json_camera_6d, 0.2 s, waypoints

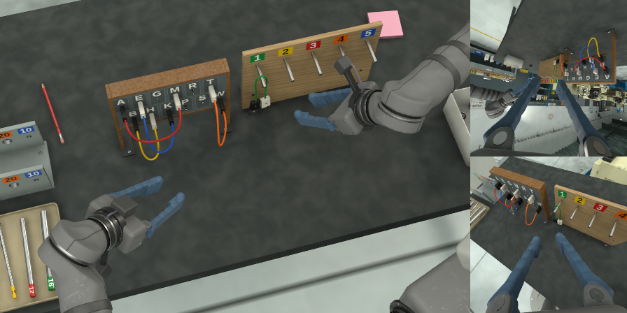R 148 -93 1544, -55 -3 83, 60 -71 37, 33. L -127 68 1423, 53 -32 79, -78 -56 29, 36. Camera 1585, 0 -46 -89
{"right": {"position": [0.148, -0.093, 1.544], "rotation": [-0.576, -0.708, -0.410, 0.604, -0.706, 0.371], "gripper": 0.033}, "left": {"position": [-0.127, 0.068, 1.423], "rotation": [-0.346, 0.767, 0.541, -0.776, -0.558, 0.293], "gripper": 0.036}}

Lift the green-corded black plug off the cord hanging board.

{"right": {"position": [0.120, -0.092, 1.612], "rotation": [-0.516, -0.778, -0.359, 0.715, -0.622, 0.320], "gripper": 0.033}, "left": {"position": [-0.171, 0.050, 1.471], "rotation": [-0.403, 0.749, 0.525, -0.731, -0.609, 0.308], "gripper": 0.036}}
